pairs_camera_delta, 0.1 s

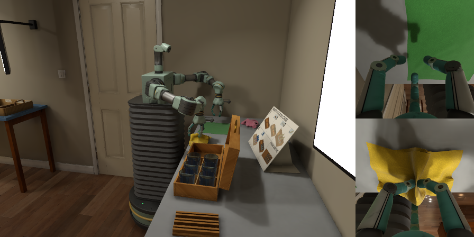R 153 119 1724, 1 96 29, -68 22 -70, 41, tips 0 -6 145, 8 8 145, -59 34 146. L 348 -35 2091, 1 96 29, 29 28 -91, 44, tips 0 30 147, 26 -15 147, -26 -15 147. Base. Camera 670, -1 -96 -29

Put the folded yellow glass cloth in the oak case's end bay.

R: position x=+10 y=-30 z=-14 grip=-15 thumb thumb_x=+0 thumb_y=+8 thumb_z=-5 index index_x=-10 index_y=-9 index_z=-6 middle middle_x=+0 middle_y=+0 middle_z=+0 | L: rotation rx=+0.1 ry=+0.0 rz=+0.0 grip=-1 thumb thumb_x=+0 thumb_y=+0 thumb_z=+0 index index_x=+1 index_y=+0 index_z=+0 middle middle_x=+0 middle_y=+0 middle_z=+0 | base forward=+0 left=+0 turn_left=+0.0
